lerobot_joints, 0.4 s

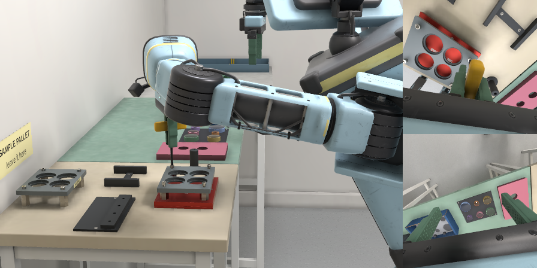R joints 25 120 28 110 126 -99 31, 375 -398 247, 0 0 -100, 0 100 0, 110. L joints 130 18 -88 88 101 -96 -79, 511 43 112, 0 -1 -100, 48 -87 0, 15. Torso joints 384. Base. Camera 127 1398 511, 22 -94 -26, -98 -22 -2
{"right_j1.pos": 25.1, "right_j2.pos": 119.6, "right_j3.pos": 27.6, "right_j4.pos": 110.2, "right_j5.pos": 126.2, "right_j6.pos": -98.9, "right_j7.pos": 31.4, "right_grip.pos": 100, "left_j1.pos": 130.5, "left_j2.pos": 17.7, "left_j3.pos": -88.0, "left_j4.pos": 88.4, "left_j5.pos": 101.5, "left_j6.pos": -95.5, "left_j7.pos": -79.5, "left_grip.pos": 14, "t1.pos": 384.1, "forward.pos": 0.0, "left.pos": 0.0, "turn_left.pos": 0.0}

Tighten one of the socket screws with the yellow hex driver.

{"right_j1.pos": 25.1, "right_j2.pos": 119.7, "right_j3.pos": 27.6, "right_j4.pos": 110.2, "right_j5.pos": 126.2, "right_j6.pos": -98.9, "right_j7.pos": 31.4, "right_grip.pos": 100, "left_j1.pos": 128.6, "left_j2.pos": 17.3, "left_j3.pos": -85.6, "left_j4.pos": 88.2, "left_j5.pos": 99.4, "left_j6.pos": -97.7, "left_j7.pos": -130.4, "left_grip.pos": 0, "t1.pos": 384.0, "forward.pos": 0.0, "left.pos": 0.0, "turn_left.pos": 0.0}
